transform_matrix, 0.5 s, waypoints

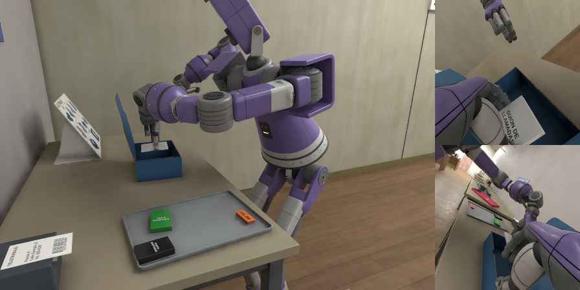R 197 -382 972, 22 26 -94, 60 72 34, 34, tips 15 22 124, 23 71 125, 6 71 125, -10 40 66. L 390 -236 924, -1 -1 -100, 41 91 -2, 72, tips 16 -1 124, 24 -88 125, 6 -87 126, -10 -42 61. Base. Camera 832 754 1230, -57 -77 -29, -80 60 -1
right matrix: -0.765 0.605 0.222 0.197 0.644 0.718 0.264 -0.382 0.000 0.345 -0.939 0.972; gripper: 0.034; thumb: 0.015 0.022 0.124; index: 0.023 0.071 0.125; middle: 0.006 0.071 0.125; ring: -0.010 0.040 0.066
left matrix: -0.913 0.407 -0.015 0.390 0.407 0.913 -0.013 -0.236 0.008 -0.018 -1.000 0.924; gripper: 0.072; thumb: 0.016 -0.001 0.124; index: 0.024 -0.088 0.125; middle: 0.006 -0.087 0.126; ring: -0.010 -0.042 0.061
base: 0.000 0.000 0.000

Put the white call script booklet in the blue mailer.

right matrix: -0.765 0.604 0.224 0.197 0.644 0.717 0.266 -0.381 0.000 0.348 -0.938 0.973; middle: 0.006 0.070 0.125
left matrix: -0.947 0.321 -0.013 0.349 0.322 0.947 -0.018 -0.325 0.007 -0.021 -1.000 0.908; gripper: 0.057; thumb: 0.016 -0.006 0.125; index: 0.024 -0.086 0.125; middle: 0.006 -0.085 0.125
